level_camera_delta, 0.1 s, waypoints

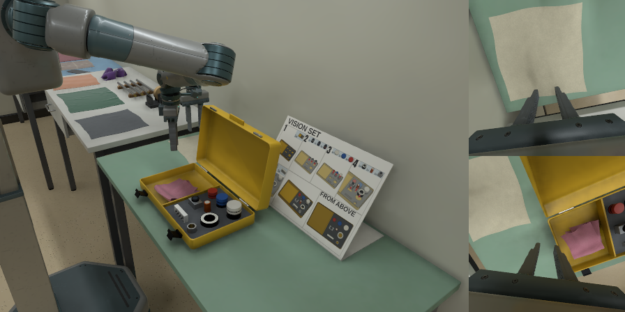R -223 618 1251, 0 100 -1, 6 -1 -100, 36. L -177 685 1571, 0 100 0, -87 0 -50, 43. Base. Camera 743, 0 47 88, 100 -1 0

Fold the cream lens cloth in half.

R497494522501525499500 L500500500500500500500 B500500500
